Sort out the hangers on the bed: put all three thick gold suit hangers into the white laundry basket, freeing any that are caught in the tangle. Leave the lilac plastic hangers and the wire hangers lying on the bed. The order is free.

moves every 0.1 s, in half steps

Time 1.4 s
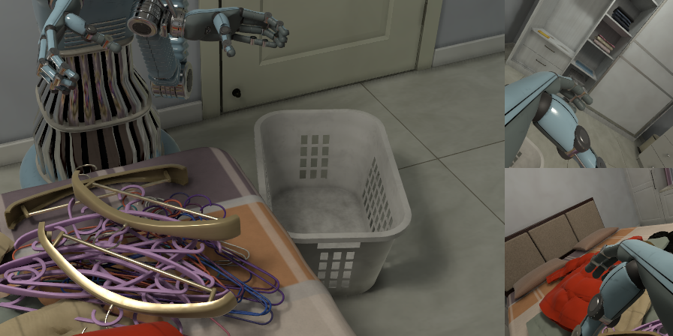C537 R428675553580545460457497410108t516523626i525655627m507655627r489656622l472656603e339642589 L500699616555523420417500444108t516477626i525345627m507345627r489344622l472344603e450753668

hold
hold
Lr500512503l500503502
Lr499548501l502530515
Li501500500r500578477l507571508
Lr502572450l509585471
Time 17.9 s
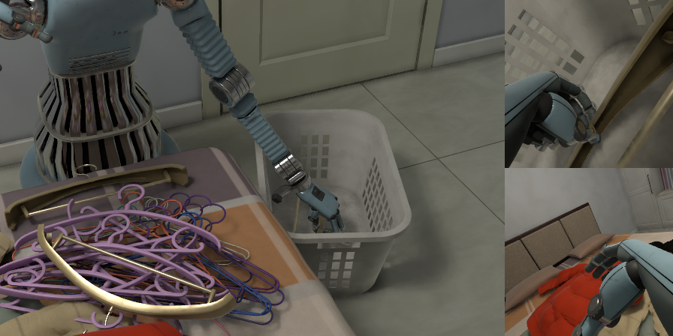C537 R400664541580545460457497410108t516523626i525655627m507655627r489656622l472656603e309666601 L551885677482597519408477530009t517424625i525399627m507398627r490435557l478438551e486769689

hold
hold
hold
L502498499
hold
hold
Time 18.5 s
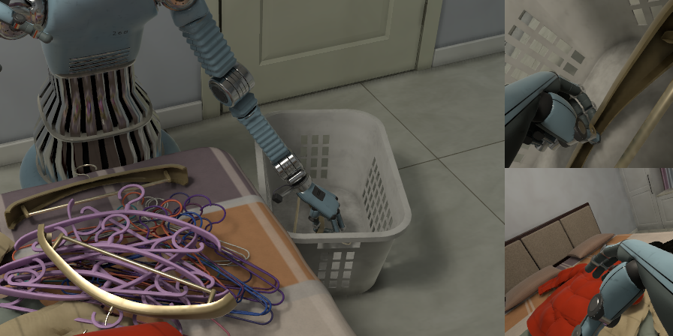C537 R400664541580545460457497410108t516523626i525655627m507655627r489656622l472656603e309666601 L551885677482597519408477530009t517424625i525399627m507398627r490435557l478438551e485769689

hold
L502498499t501494498i499505499m500505498
Lt499500500i500501500m500501500
L500498500t500502500i500498500m500498500
Lt500503501i500496500m500496500
Lt500506501i500489500m500489499r500500502l500500502
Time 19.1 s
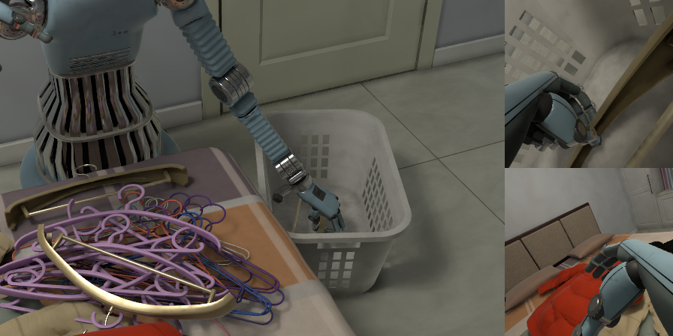C537 R400664541580545460457497410108t516523626i525655627m507655627r489656622l472656603e309666601 L551884677482597519408477530015t517427626i525396627m507395628r490435557l478438551e485769690

Lt500515500i500486500m500486499r501504505l502503505
Lt500509499i500488500m500492500r500501508l501501505
Lt500505500i500496500m500498500r500500505l502502505
Lt500499501i500501500r500500503l501500506
Lt500497499r500500503l501500505
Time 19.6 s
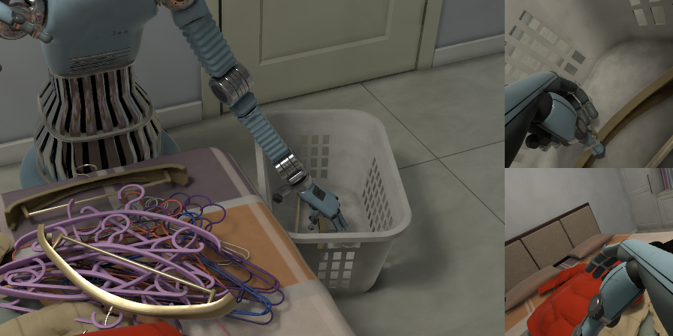C537 R400664541580545460457497410108t516523626i525655627m507655627r489656622l472656603e309666601 L551884677482597519408477530040t516440629i525383627m507384627r491437565l479440559e485769690

Lt500497498l501499503
L498500501r500500503l501499502
Lr500500503
hold
Lr500500503
hold
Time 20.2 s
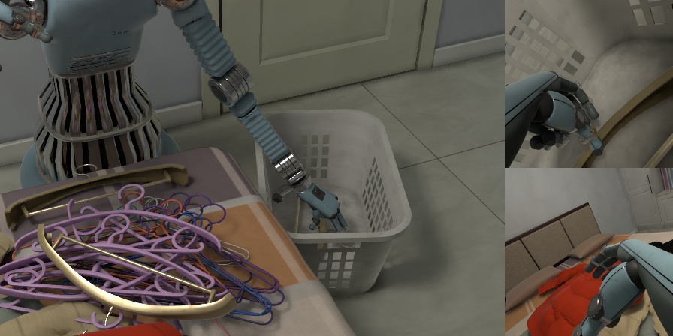C537 R400664541580545460457497410108t516523626i525655627m507655627r489656622l472656603e309666601 L551884677482596519408477530036t516437627i525384627m507384627r491437570l479439563e485769690

L507486502499502498500t500499500i500501500m500501500r500500501
L504468501499504498500t500495500i500503500m500503500r499499498l501500498
L498446501498506501500t500498500i500501500m500501500r499499500l501500500e491478609
L494424500496508499500t500494499i500504499m500504499r500500497l501500498e499462620
L494408500496510499500t500500499i500502500m500501500r500500501l500500501e503452614
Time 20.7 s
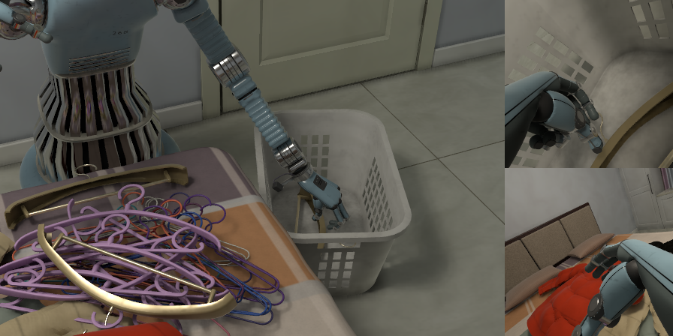C537 R400664541580545460457497410108t516523626i525655627m507655627r489656622l472656603e309666601 L551873677484597519409478534030t516433627i525387627m507387627r491437570l480439562e483765711

L498396499496510499500t500501500i500501500m500501500e508444602
L500392500497510497500e513438590
L502390499497512497500e518432578
L500392494495512497500l501500500e520430567
L501392483495514497500e523432556
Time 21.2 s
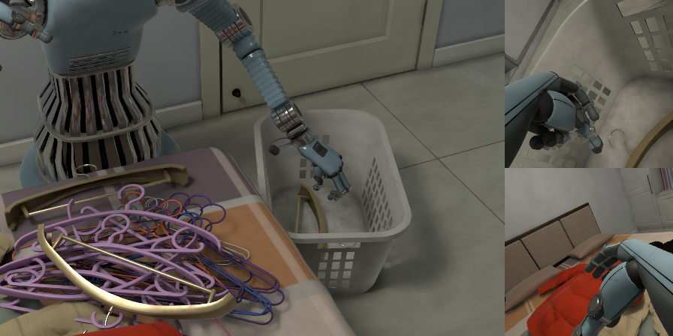C537 R400664541580545460457497410108t516523626i525655627m507655627r489656622l472656603e309666601 L550844677488598517412482544030t516434627i525388627m507388627r491437571l479439563e486748735

L499396471495516497500e527436542
L495402456493520496500e532440528
L494410439493522496500e532450515
L492420427493522496500e535464500
L491430417490524495500e539472490
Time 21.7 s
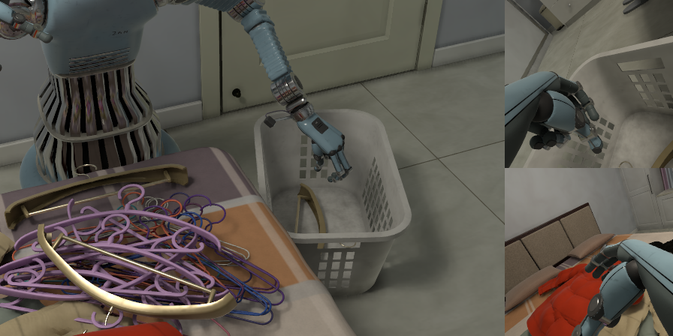C537 R400664541580545460457497410108t516523626i525655627m507655627r489656622l472656603e309666601 L548821665494599514420487559030t516434627i525388627m507388627r491437571l479439563e493734741

L488438412490524495500
L487444408491524497500
L487444408491524497500
L485444410491524497500
L483444411491524497500
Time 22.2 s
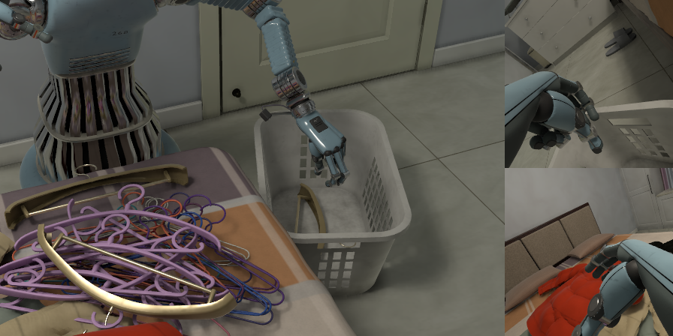C537 R400664541580545460457497410108t516523626i525655627m507655627r489656622l472656603e309666601 L544803638501600506437496577030t516434627i525388627m507388627r491437571l479439563e505730734

L483446411491524497500
L483446409491524497500
L481444410491524497500
L476444413491524497500
L470446415489524497500e539474448
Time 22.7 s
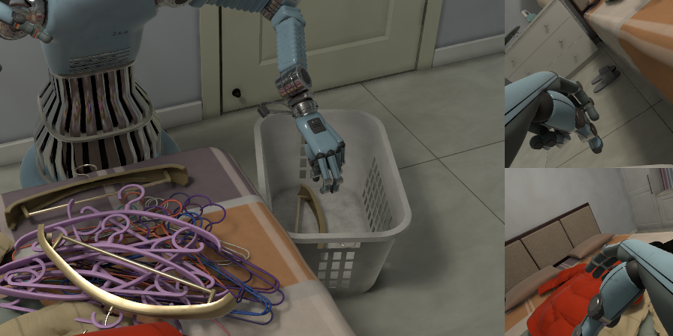C537 R400664541580545460457497410108t516523626i525655627m507655627r489656622l472656603e309666601 L539789613505600497456505590030t516434627i525388627m507388627r491437571l479439563e517725721

L464448415489524499500e536478445
L460448416491522499500e529486445
L455450420491522499500e525490444
L449450421489524499500e521494446
L445452423489524499500e519496444
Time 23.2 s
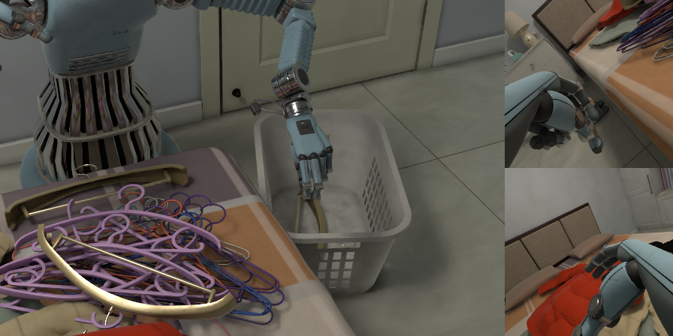C537 R400664541580545460457497410108t516523626i525655627m507655627r489656622l472656603e309666601 L528775589505599488477513596030t516434627i525388627m507388627r491437571l479439563e525721705

L440452426489522499500e515498441
L435454430492520500500e512504442
L431456431492520500500
L426458435490520501500
L423460438490520503500
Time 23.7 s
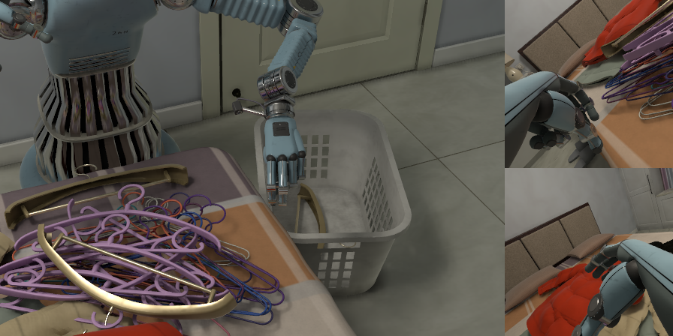C537 R400664541580545460457497410108t516523626i525655627m507655627r489656622l472656603e309666601 L510762569503598479496521598030t516434627i525388627m507388627r491437571l479439563e528723689

L421462440492520502500
L419460441492520502500
L419462441492520502500
L419462441490520503500
L419462441490518501500
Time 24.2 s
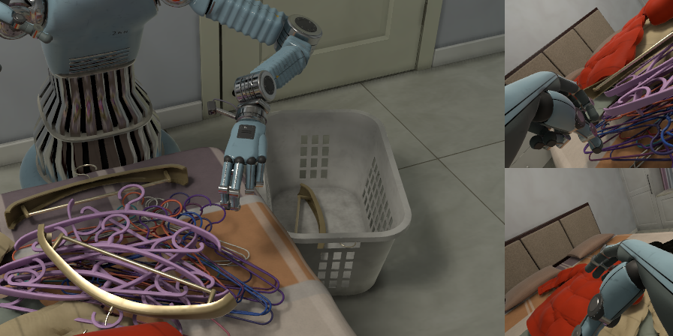C537 R400664541580545460457497410108t516523626i525655627m507655627r489656622l472656603e309666601 L487752553496596472514528595030t516434627i525388627m507388627r491437571l479439563e525727670

L419460441492518500500
L421462440492520502500
L421464440492518502500
L419470439492516502500
L417478440492516502500
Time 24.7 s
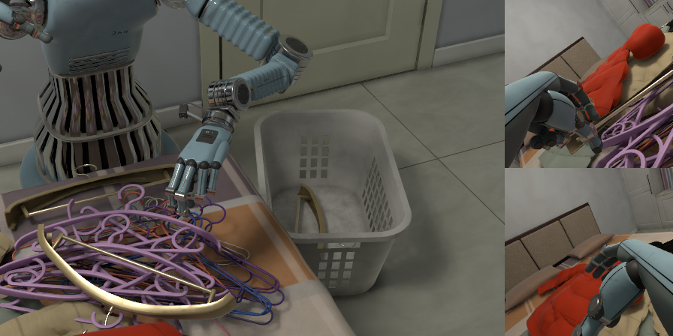C537 R400664541580545460457497410108t516523626i525655627m507655627r489656622l472656603e309666601 L465742536491594467530534589030t516434627i525388627m507388627r491437571l479439563e518729648

L419488441494514502500
L432494448494510502500e459502439
L448500461e468502457
L470502478498502501500e478504475
L487502491
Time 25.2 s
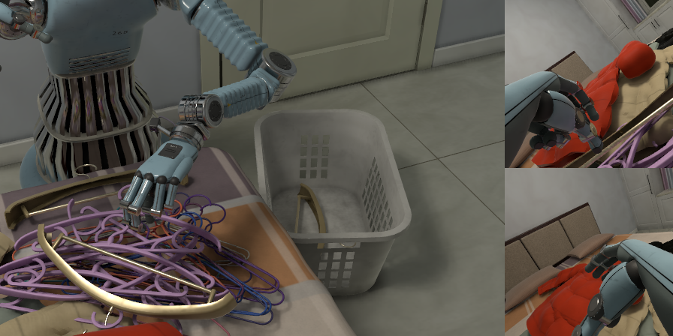C537 R400664541580545460457497410108t516523626i525655627m507655627r489656622l472656603e309666601 L449741524487593465537537585030t516434627i525388627m507388627r491437571l479439563e508729633

hold
hold
hold
L497510490
L494522481
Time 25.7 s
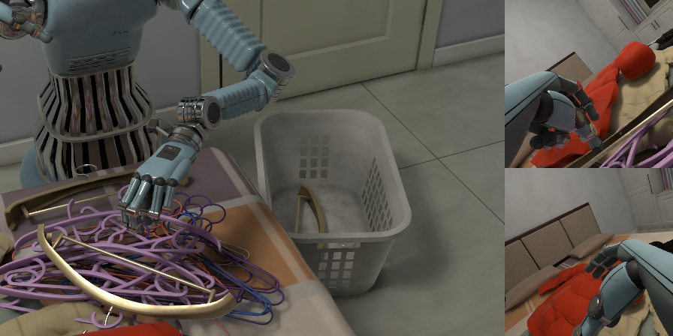C537 R400664541580545460457497410108t516523626i525655627m507655627r489656622l472656603e309666601 L448742522487593465537537585030t516434627i525388627m507388627r491437571l479439563e507730633

L490536474498500501500
L489544470
L490546474
L492540481
L494532487
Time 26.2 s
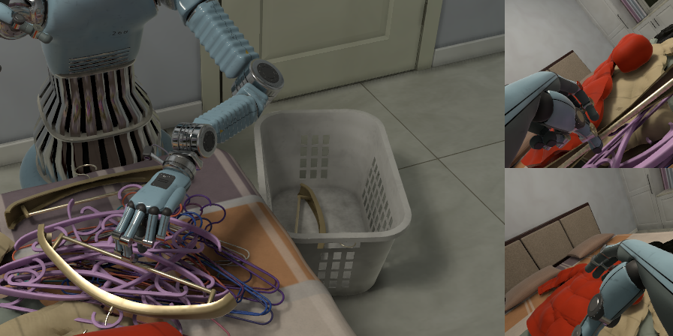C537 R400664541580545460457497410108t516523626i525655627m507655627r489656622l472656603e309666601 L445753515486592464537538585030t516434627i525388627m507388627r491437571l479439563e501734629

L495524491
L497512497
L500504500
hold
hold
Lt500497500i500505500m500505500
